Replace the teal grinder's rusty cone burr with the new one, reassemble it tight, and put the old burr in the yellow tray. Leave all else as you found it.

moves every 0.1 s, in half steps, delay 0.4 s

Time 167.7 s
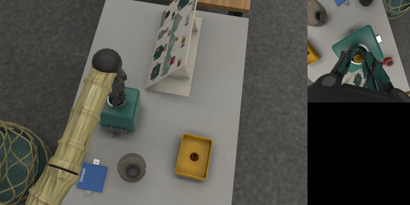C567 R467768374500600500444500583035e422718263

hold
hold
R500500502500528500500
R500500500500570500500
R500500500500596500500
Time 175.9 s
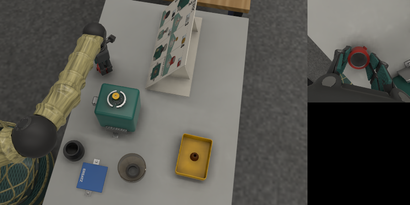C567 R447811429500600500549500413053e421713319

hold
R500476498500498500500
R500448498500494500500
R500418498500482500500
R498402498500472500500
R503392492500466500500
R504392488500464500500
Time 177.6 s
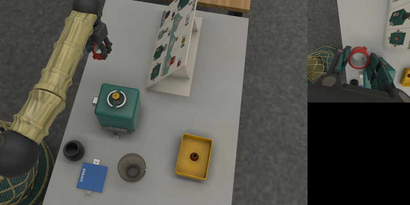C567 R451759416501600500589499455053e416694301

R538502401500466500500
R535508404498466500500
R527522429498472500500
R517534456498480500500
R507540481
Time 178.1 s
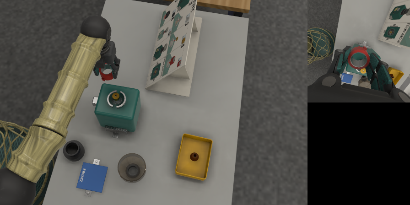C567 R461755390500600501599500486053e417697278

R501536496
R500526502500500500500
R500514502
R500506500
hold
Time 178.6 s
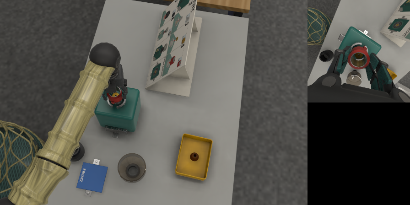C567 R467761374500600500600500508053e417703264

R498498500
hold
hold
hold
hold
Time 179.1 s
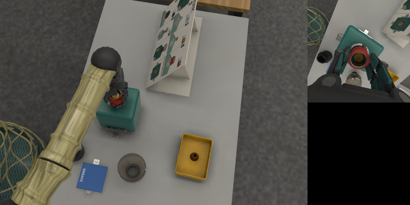C567 R467765374500600500600500508053e418704264

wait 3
R500500502
R500502502
R500506500
R500506500
R500506500
R500506500
R500506500
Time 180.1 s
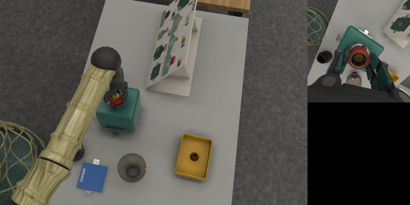C567 R467766374500600500600500508053e418704264

R500506500
R500508500
R500500500
R500498500
hold
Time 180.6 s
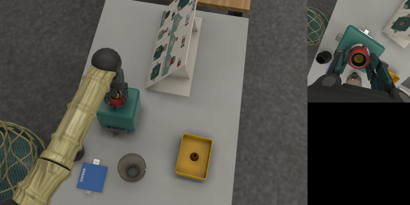C567 R467767374500600500600500508053e418705264

hold
hold
hold
hold
R500502500
R500504500
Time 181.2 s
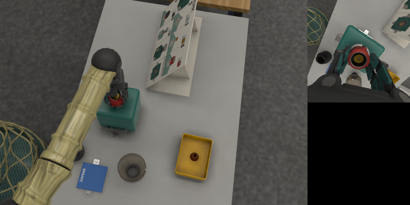C567 R467767374500600500600500508053e418705264

R500506500
R500506500
R500506500
R500506500
R500506500
R500506500
R500506500
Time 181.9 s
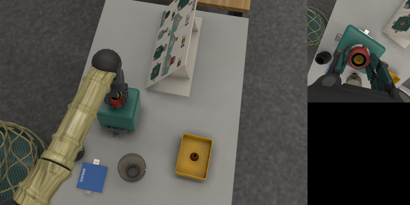C567 R467769374500600500600500508053e418706264

R500506500
R500506500
R500508502500500500500
R500506502
R500508502
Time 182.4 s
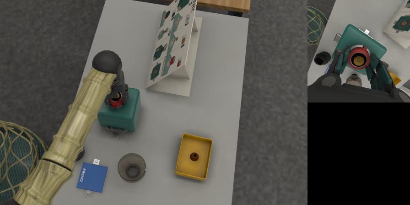C567 R467770374500600500600500508053e419706264

hold
R500506502
R498506502
hold
R499506504
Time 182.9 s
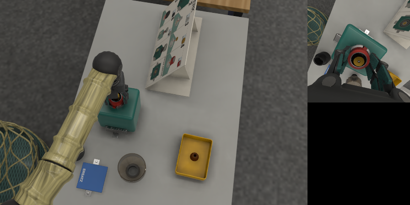C567 R467771374500600500600500508053e419707264

R501506504
R502506500
R500506498
R498506498
hold
R496506497
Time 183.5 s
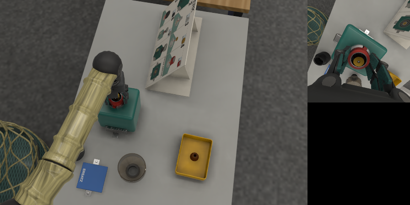C567 R467771374500600500600500508053e419707264

hold
R496506499
R494506501
R496506501
R495506503
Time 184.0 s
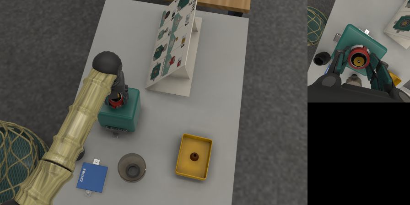C567 R467771374500600500600500508053e419707263

R495506505
R497506506
hold
R499506506
R501506506
hold
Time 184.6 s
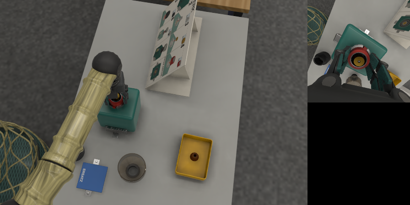C567 R467771374500600500600500508053e419707264

R502506502
R504506503
R504506501
R502506498
R505506497
hold
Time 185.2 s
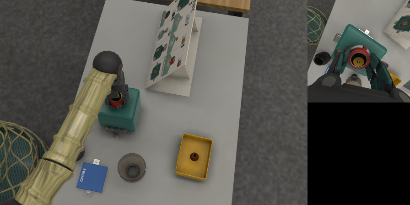C567 R467771374500600500600500508053e419707264

R503506494
R501506492
R499506492
hold
R499506494
R497506495498500500500
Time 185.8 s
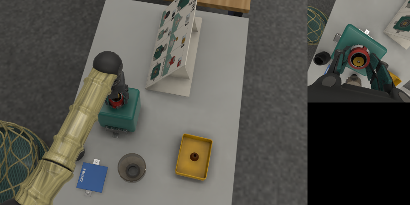C567 R467771374500600500600500509053e419707264

R496506497498498500500
R498506500
R500506502498496500500
R501506504498498500500
R501506504
R501506504
hold
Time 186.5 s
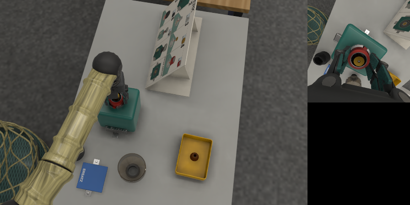C567 R467771374500600501600500509053e419707263

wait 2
R499506504
R497506506
R499506508
R498506510
R500506512
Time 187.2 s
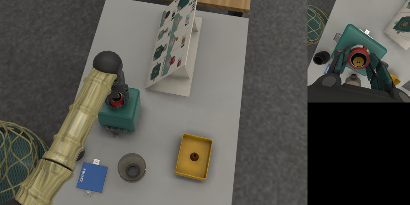C567 R467771374500600500599500510053e419707264

R498506510
R499506504
R500506502500500500500
hold
R498502500
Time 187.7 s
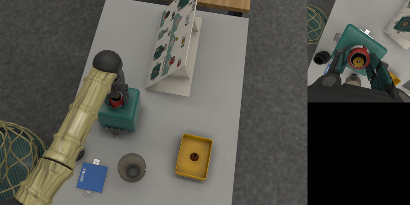C567 R467771374500600499600500510053e419707265

R498500500
R498498498
R498500498
R500504498
R500506500
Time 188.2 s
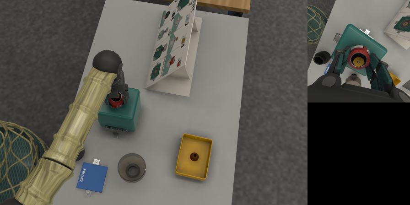C567 R467771374500600499600500510053e419707265

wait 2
R502506500
hold
R504506503
R506506503
R506508501
R506506501500502500500
R508506499
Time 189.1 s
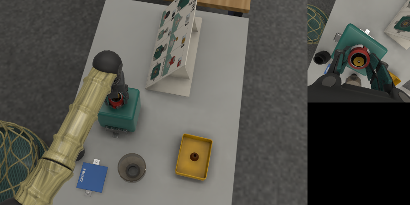C567 R467771374500600499600500510053e419707264

R512506500
hold
R508508499500500498500
R502508498500498498500
R496506497
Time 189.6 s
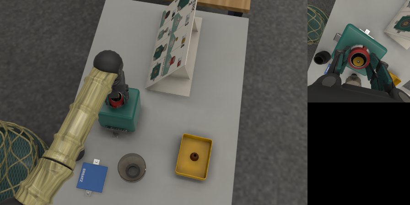C567 R467771374499600499600501510053e419707265

R492506497498498500500
R492506499
hold
hold
R498506502
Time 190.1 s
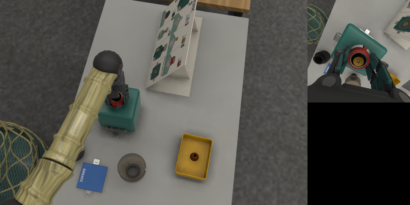C567 R467771374500600499599500511053e419707264

R498506502500500500500
hold
R500506500502498500500
R498504498
R498500498
R499498496
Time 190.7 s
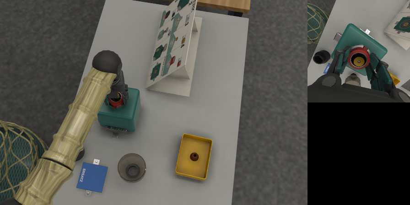C567 R467771374500600499599500511053e419706264

R499502494
R499504494
R497504493498500500500
R497506491
hold
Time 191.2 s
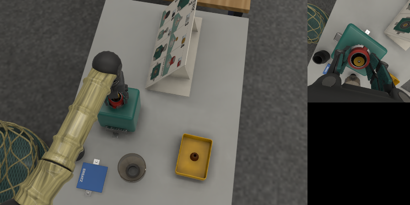C567 R467771374500600500599500512053e419707264

hold
R499506496498502502500
R500506500
R501506504498504500500
R501506506
R503506507
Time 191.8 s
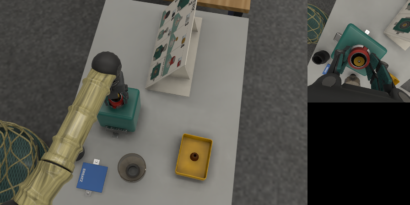C567 R467771374501600501599499512053e418707263

hold
R501506504
R499506504500498500500
hold
R499506504
